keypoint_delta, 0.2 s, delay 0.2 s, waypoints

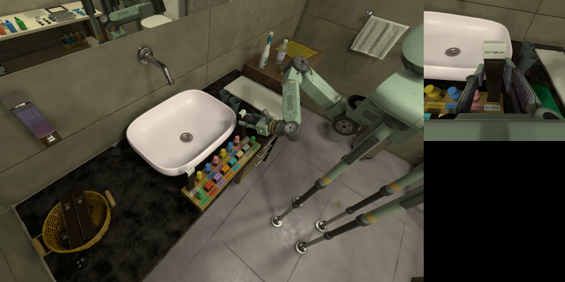R 215 681 681, -66 42 63, 64 -12 76, 36. Base. Camera 864, 6 78 62, 100 -7 0

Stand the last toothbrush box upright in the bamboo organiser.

R492509500503500504497501497 B501500500
